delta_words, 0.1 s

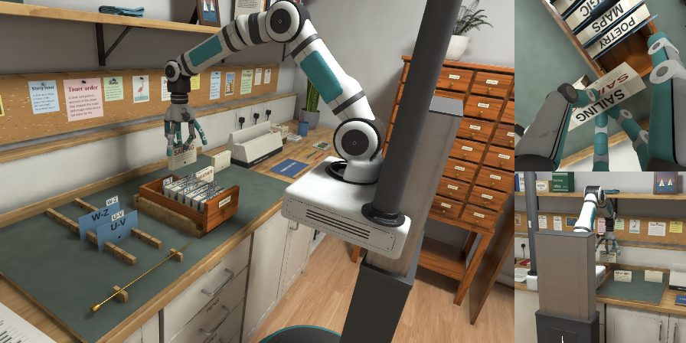R -228 387 1087, 8 99 -7, -86 10 50, 15, tips 0 -16 146, 91 -29 145, 7 14 146, -8 14 145, -89 -29 145. Base. Camera 1410, 4 39 92, 99 -10 0

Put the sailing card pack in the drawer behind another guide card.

R left 29 down 18 near 41 tipnear 4 cw 1 tipright 2 close 15t500527481i500500500m493476484r508478486l500500500
